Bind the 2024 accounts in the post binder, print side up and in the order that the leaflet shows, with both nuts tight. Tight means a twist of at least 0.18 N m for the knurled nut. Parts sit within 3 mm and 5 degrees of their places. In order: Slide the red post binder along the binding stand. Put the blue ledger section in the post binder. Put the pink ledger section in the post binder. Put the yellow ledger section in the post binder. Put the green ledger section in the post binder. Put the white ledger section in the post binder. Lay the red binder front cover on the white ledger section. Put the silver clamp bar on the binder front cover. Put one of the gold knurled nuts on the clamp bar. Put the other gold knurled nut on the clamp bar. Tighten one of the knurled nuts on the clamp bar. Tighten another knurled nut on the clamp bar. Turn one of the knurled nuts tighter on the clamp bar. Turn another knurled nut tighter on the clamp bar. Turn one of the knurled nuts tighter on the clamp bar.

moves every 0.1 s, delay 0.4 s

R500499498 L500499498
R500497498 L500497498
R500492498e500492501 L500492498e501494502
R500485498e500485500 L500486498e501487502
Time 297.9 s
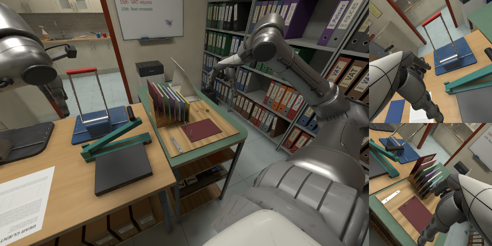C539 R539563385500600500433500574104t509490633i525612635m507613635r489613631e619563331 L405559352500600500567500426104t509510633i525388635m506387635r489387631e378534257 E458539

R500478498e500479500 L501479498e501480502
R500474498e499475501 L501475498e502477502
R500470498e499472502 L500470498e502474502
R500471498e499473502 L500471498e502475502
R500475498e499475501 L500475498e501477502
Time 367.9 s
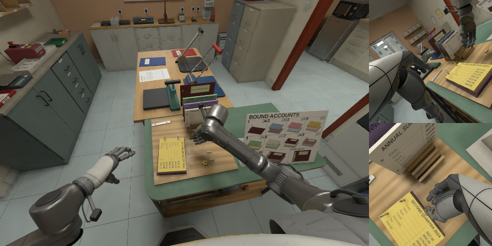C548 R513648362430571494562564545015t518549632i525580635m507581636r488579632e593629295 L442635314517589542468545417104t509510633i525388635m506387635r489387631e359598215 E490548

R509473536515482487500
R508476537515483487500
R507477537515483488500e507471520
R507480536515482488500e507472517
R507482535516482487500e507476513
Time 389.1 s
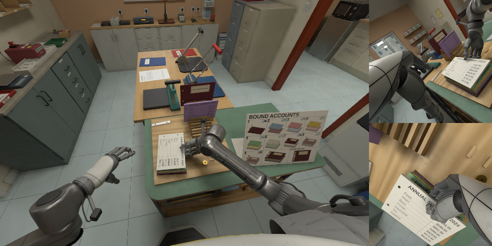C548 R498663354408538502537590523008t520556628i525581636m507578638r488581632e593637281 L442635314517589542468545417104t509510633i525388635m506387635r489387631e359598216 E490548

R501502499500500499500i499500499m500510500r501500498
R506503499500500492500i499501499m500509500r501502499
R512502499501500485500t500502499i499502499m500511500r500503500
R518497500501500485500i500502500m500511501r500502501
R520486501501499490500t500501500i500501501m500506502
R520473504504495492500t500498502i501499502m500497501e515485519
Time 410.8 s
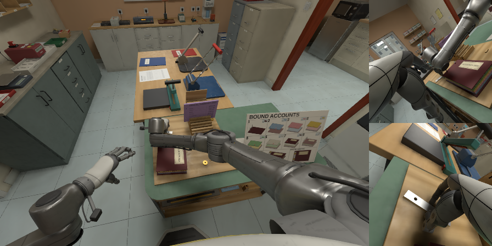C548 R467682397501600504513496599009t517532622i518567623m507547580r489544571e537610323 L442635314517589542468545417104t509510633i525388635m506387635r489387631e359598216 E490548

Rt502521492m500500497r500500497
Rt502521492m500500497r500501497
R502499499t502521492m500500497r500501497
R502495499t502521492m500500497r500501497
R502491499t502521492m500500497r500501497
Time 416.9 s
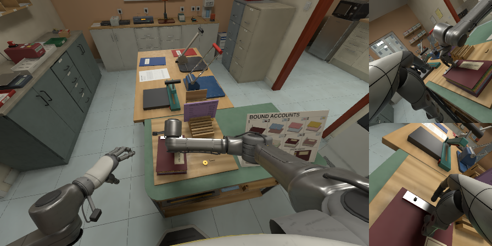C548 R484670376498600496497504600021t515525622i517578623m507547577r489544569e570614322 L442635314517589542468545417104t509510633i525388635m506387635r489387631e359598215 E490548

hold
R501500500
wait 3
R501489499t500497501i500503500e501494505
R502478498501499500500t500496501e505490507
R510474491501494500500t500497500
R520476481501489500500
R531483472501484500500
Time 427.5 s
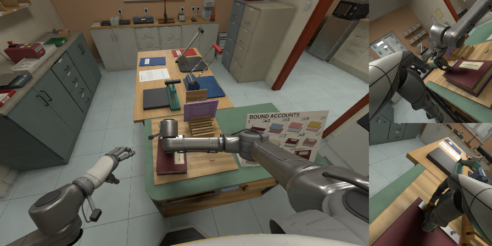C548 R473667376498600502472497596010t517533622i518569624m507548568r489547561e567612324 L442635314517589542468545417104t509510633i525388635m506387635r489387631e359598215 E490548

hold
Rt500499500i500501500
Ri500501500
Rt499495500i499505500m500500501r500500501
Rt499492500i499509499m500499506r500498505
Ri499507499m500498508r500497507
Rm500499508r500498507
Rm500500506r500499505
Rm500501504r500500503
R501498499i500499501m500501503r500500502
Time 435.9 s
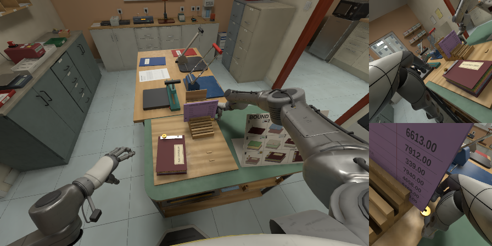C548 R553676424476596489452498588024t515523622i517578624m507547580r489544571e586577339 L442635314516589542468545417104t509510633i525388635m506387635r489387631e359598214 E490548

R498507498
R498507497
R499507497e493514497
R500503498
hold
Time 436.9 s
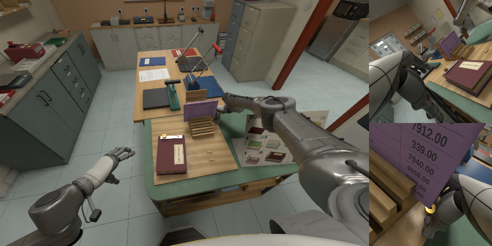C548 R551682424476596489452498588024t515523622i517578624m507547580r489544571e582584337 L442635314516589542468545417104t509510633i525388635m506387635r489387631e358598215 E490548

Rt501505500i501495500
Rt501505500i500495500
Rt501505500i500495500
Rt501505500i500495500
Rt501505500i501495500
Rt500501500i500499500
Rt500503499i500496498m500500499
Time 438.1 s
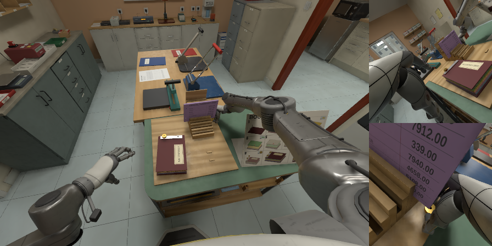C548 R551682424476596489452498588012t516529622i518568624m507547580r489544571e582584337 L442635314516589542468545417104t509510633i525388635m506387635r489387631e358598215 E490548

Ri500498499m500500497r500501497
hold
hold
R500495498
R501490498
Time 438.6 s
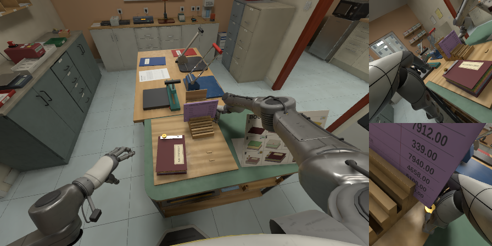C548 R551682424476596489452499588011t516530622i518567623m507547575r489544566e582584337 L442635314516589542468545417104t509510633i525388635m506387635r489387631e358598215 E490548

R503484499e512491500
R506480500
R507474501
R508470502
R509464502t500503499i500496499m500500501r500500501
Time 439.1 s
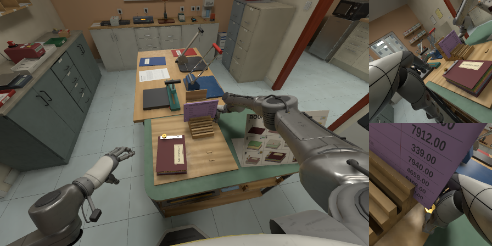C548 R551681424476596489452499588012t516530622i518568623m507547572r489545564e584583337 L442635314517589542468545417104t509510633i525388635m506387635r489387631e358598214 E490548

R509460502t500503499i500497499
R510459502e513469500
R509459501t500504499i501496499m500500499r500500499e510472502
R509458501t500505499i501495499m500500498e510473500
R509461501t500505499i501494498m500501497r500501498e508475499
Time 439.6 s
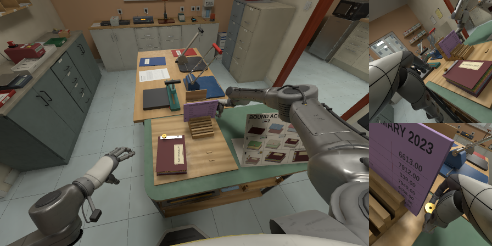C548 R555668425476596489452498588011t516530622i518568624m507547573r489545564e593572338 L442635313517589542468545417104t509510633i525388635m506387635r489387631e358598214 E490548

R506475500t500506498r500501498
Rt500505499m500501497r500501498
Rt500503499i500497499m500500499
Rm500499501r500500501
R500499499t500503499m500499503r500499502
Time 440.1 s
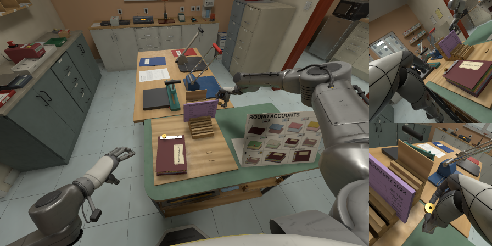C548 R559649427476596489453498588011t516530622i518568624m507547572r489545564e601555337 L442635314516589542468545417104t509510633i525388635m506387635r489387631e358598214 E490548

hold
Rm500500502r500499502e501508499
Re506515496
Re509519493
R500499498e509523493
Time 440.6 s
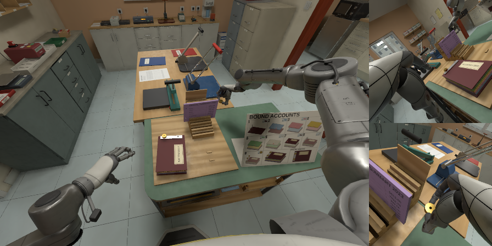C548 R560644427476596489452499588011t516530622i518568624m507547571r489546563e601553337 L442635314516589542468545417104t509510633i525388635m506387635r489387631e358598214 E490548

Re509526491
R500499499e506528492
Re503529492
Re501530492
Re498531493
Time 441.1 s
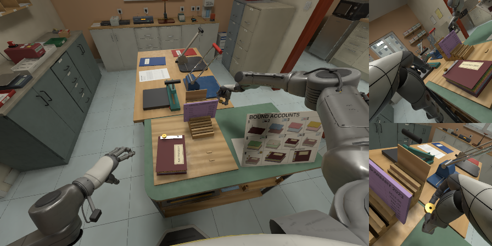C548 R560645427476596488452499588011t516530622i518568624m507547573r489545565e605560334 L442635314516589542468545417104t509510633i525388635m506387635r489387631e358598214 E490548

Re495532493
Re492532493
Re489532494
Re485531495
Re487522497
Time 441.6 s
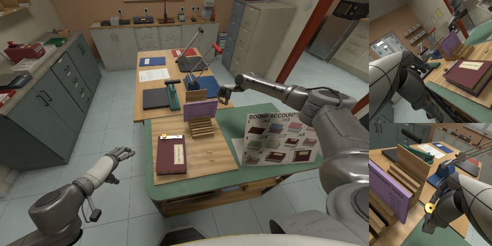C548 R560644427476596488452499588011t516530622i518568624m507547573r489545565e608574329 L442635314516589542468545417104t509510633i525388635m506387635r489387631e358598215 E490548

hold
Rr500500499
hold
hold
R511490481500499500500r500500501
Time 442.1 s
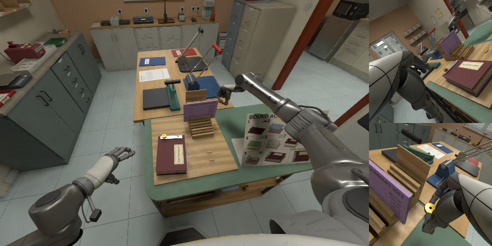C548 R560645427476596489452498588011t516530622i518568624m507547573r489545565e604589326 L442635314516589542468545417104t509510633i525388635m506387635r489387631e358598215 E490548

R522482462500498500500
R524477451501497501500
R515478449500496501500t500504499i501496498r500500499
R499480450499496501500t500505499i501495498m500500499
R482484453499497500500t500505499m500501498r500501498
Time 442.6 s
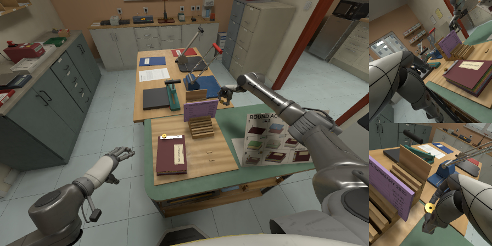C548 R561643424476596488452499588011t516530622i518568624m507547573r489545564e608590323 L442635313517589542468545417104t509510633i525388635m506387635r489387631e359598214 E490548

R467490459499497500500t500506499i501494498m500500497r500501498
R457495465498497501500t500507498i501493497m500500497r500501497
R451501471498497501500t500507498m500501498
R449505477t500507498m500501498r500501498
R448508481500498501500t500507499
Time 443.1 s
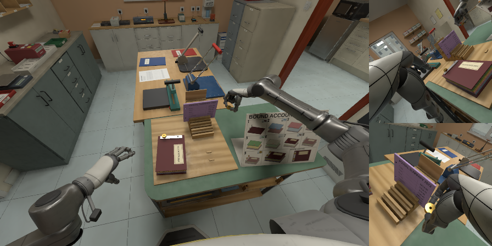C548 R562633398477597489447497585011t516530622i518567624m507548571r489545563e628587306 L442635314516589542468545417104t509510633i525388635m506387635r489387631e358598215 E490548

R447510484
R448513486
R449516487500499500500t500506498i501494498
R449519488t500507498
R450521489500499500500t500505499i500496499
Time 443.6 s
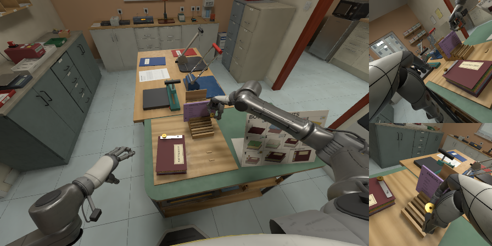C548 R537635385477596487444498583011t516530622i518567623m507549568r489547560e624595306 L442635314516589542468545417104t509510633i525388635m506387635r489387631e358598215 E490548

R453524489t500504499m500499502r500499502
R456526489501499501500t500505499i501495498
R461526490
R467526492t500506498i501494497
R480526494t500507498i501493497m500501499r500501499
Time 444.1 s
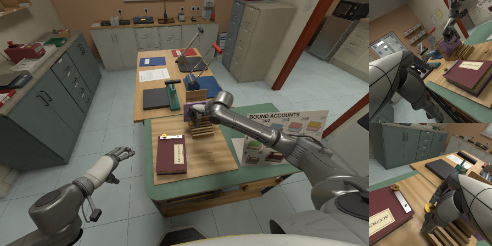C548 R510645380477596486443499582012t516530622i518568624m507549568r489547560e607608311 L442635314516589542468545417104t509510633i525388635m506387635r489387631e358598215 E490548

R492523497500500500500t500507498
R500513499t500507498r500501498
R502504499t500506499i501494498m500500499
Rt500504499i501496499
R501499499501500500500t500503499i500497499m500499502r500499502
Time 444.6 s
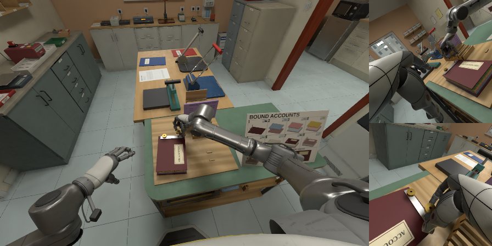C548 R493658376477596486442498581011t516530622i518567624m507548569r489546562e591618311 L442635314516589542468545417104t509510633i525388635m506387635r489387631e359598215 E490548

Rt500503499m500499503r500498503
Rm500499504r500498504
hold
hold
hold
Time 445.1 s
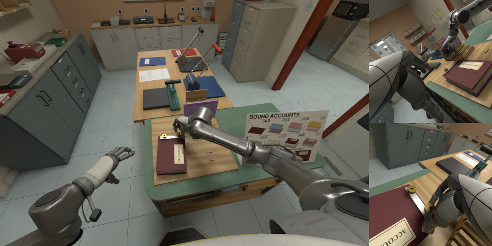C548 R493662376477596486442498581012t516530622i518568624m507548568r489547560e590620310 L442635314517589542468545417104t509510633i525388635m506387635r489387631e358598215 E490548

R502499500
hold
hold
hold
R501503500
R500506501
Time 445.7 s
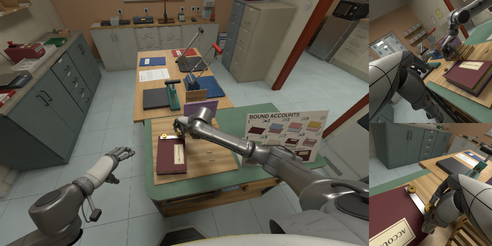C548 R493662376477596486442498581011t516530622i518568624m507547572r489545564e590620310 L442635314517589542468545417104t509510633i525388635m506387635r489387631e359598215 E490548

R500507501
R501506501
R501505500
R501504499
R501505498
R501504498500501500500
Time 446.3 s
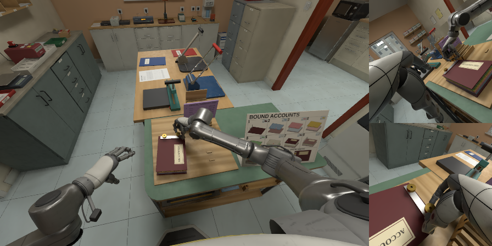C548 R493664377477596486442498581011t516530622i518568624m507547572r489545564e590620309 L442635314517589542468545417104t509510633i525388635m506387635r489387631e359598215 E490548

R501502499500508500500
R502501499500515500500
R502500498500518500500m500500501
R501500498500519500500t500504499i501495498m500501500
R502499499501520500500t500505499i501494498m500500499r500501499
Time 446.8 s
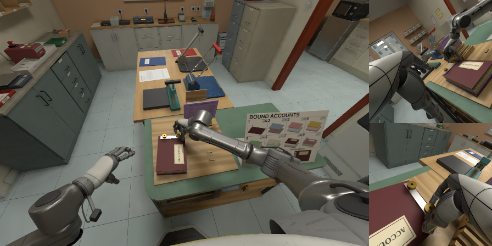C548 R493667377477596486443498582011t516530622i518568624m507547572r489545564e589621308 L442635314517589542468545417104t509510633i525388635m506387635r489387631e359598215 E490548

R502499498501518500500t500506499m500501498r500501498
R501499498501511499500t500506499i501493498m500500497
R501499499500505499500t500507499i501492497r500501498
R501500499500501500500t500507499m500500497r500501498
Rt500504499i501495498
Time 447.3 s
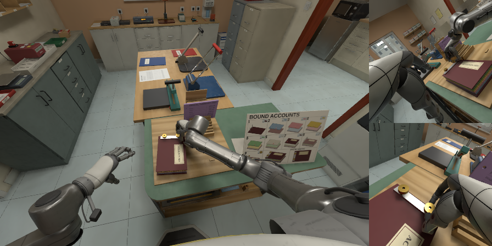C548 R493667377473596495473498596011t516530622i518568624m507548572r489545564e582630300 L442635314517589542468545417104t509510633i525388635m506387635r489387631e359598215 E490548

Rt500503499i501497499m500500501r500499500
Rt500503499m500500503r500499502
Rt500503499m500500504r500499503 Lt502489503i501492497m500496500r500499500
Lt507457505i502478489m500482497r499491498
Lt513421494i503466478m499467490r497476490
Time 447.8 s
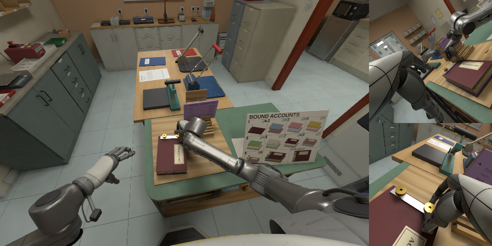C548 R493667377473596497480498598011t516531622i518568624m507548568r489547561e579633297 L442635314517589542468545417104t509510633i525388635m506387635r489387631e359598215 E490548

Lt518407473i503468475m498458480r495471485
Lt515429466m498471483r494470480
Li501490490m499485488
Lm500492492
Lt500499498i497505505m500503503r499500500
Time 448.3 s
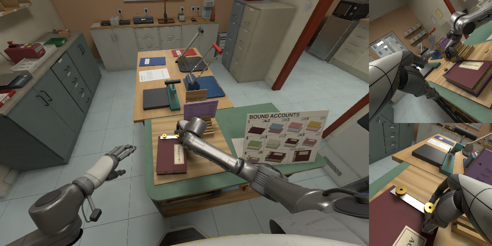C548 R493667377473596497480498598011t516530622i519568624m507548572r489545564e579633297 L442635314517589542468545417075t518452636i527362621m506361629r487370626e359598215 E490548

Lt498511499i490537524m499545522r501527518
Lt496530494i490574528m500597509r504577517
Lt493548486i495585516m502602467r507602479
Lt495539484i500560502m503565446r506575448
Lt498520484i501529497r504532451
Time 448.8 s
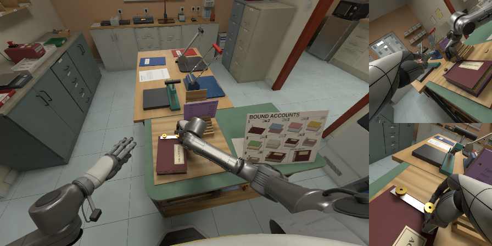C548 R493667377473596497480498598011t516530622i519568624m507548572r489545564e579633297 L442635314517589542468545417036t529399605i526353614m505340616r481348610e359598215 E490548

Lt500507492
Lt500503497i500503499m500500496r500501493
Rt500502500i500497499r500500501 L503501501t500503498i500506498r500500495
Rt500501500i500499500 L514507511501499500500
R500499499t500499500i500501500r500500499 L526514522503498499500t500501499r500500498e522538526
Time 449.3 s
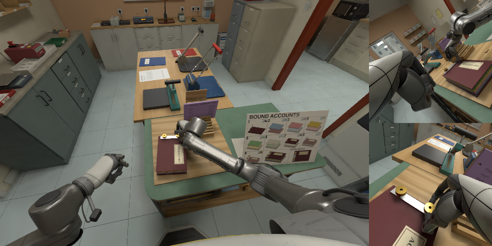C548 R493667377473596497480498598011t516530622i519568624m507548572r489545564e579633297 L442635314517589542468545417000t523449590i518442636m507453583r489457578e359598215 E490548

R501498500r500500499 L532517528503497499500i500501500
R501496500t500499500i500501500 L533518528503497499500
R501486499500499500500t500499500i500501500e503495508 L532518527503497499500
R501477499501497500500t500497500i500503500e506492511 L532518527503497500500
R501478501504489500500t499493500i499508500m500500502r500499502e513488513 L532518527503498500500
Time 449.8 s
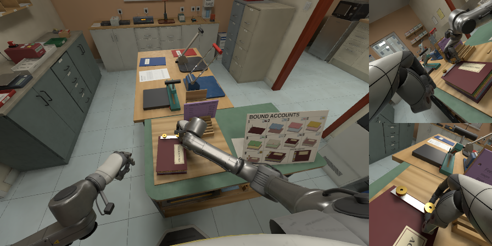C548 R493667377473596497480498598013t516529622i518569624m507548572r489545564e579633297 L449639321517588545470548417000t522452587i519448634m507453580r489457571e363606221 E490548

R500484504508481501500i499508499m500499505r500499505e520484514 L532518527504498499500
R500489505510477502500i499506499m500499506r500499505 L532518527504497499500
R500491505510476502500t500499500m500499505r500499505 L532518527503497499500
R500492504509475502500 L530519526503497499500e538519518
R500492505509475502500t500501500 L527519523503498499500
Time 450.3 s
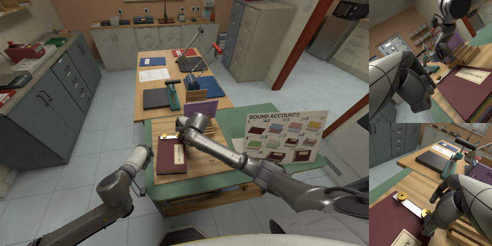C548 R493660378474596498469494595021t515524622i518575624m507548573r489545565e582630300 L465650336515585550474552418000t522452587i519448635m507453580r489457571e382627234 E490548

R500493505510475502500m500500501r500500501 L518519516502499499500
R499492504510475503500 L510519508501499499500
R499491504509475503500 L503517502
R500492504509477502500 L499515500
R501494504506486501500 L499512499
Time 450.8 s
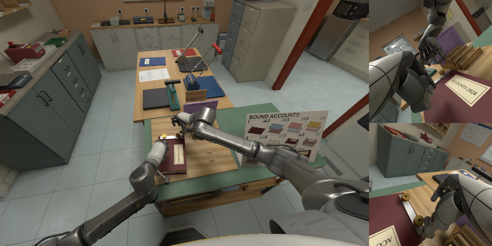C548 R492656381471596503432478570024t515522622i517579623m507547579r489543571e594618309 L481660350514582555479557420000t522452587i519448635m507453580r489457571e402638242 E490548

L499509498
L499507498
L499507499
L499506499
hold
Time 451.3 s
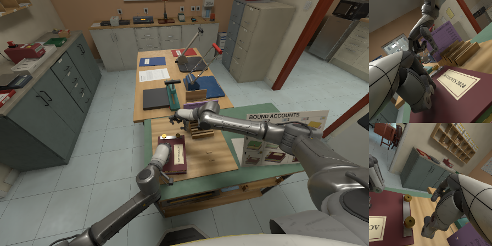C548 R492653383467594506414468539024t515523622i517579623m507547580r489543571e601600321 L482668351514582555480557420000t522452587i519448635m507453580r489457571e409641240 E490548

R499500500 Li501503499
Li501504499
Li501504499
Li500505498
R499499499
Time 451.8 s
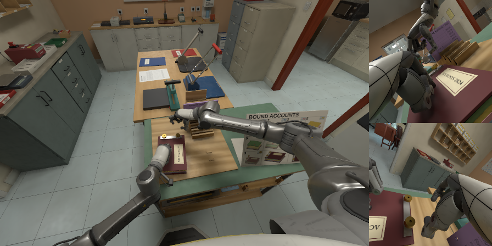C548 R492653384467594505414468539024t515523622i517579623m507547580r489543571e601599322 L482669351514582556480558421000t522452587i518446635m507453580r489457571e410642240 E490548

Li501505498
R499500499 Li500503499
Li501506498
Li501507498
hold
Rt500503501i499504502m500500501
